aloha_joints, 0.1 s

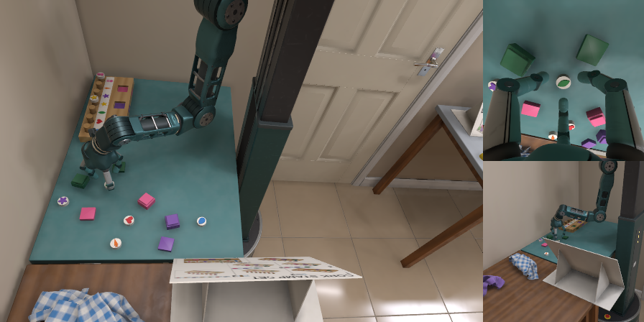R joints -37 1 107 -27 -78 -140, 391 176 41, 0 -2 -100, -100 8 0, 55, tips 0 -36 152, 31 18 153, -31 18 152. Torso joints 709. Base. Camera 129 788 919, -16 -62 -77, -99 5 16
[-0.654, 0.025, 1.865, -0.464, -1.360, -2.445, 0.37, 0.000, -0.036, 0.152, 0.031, 0.018, 0.153, -0.031, 0.018, 0.152, 0.709, 0.000, 0.000, 0.000]

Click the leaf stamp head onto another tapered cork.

[-0.673, 0.029, 1.835, -0.461, -1.335, -2.427, 0.37, 0.000, -0.036, 0.152, 0.031, 0.018, 0.153, -0.032, 0.018, 0.152, 0.709, 0.000, 0.000, 0.001]
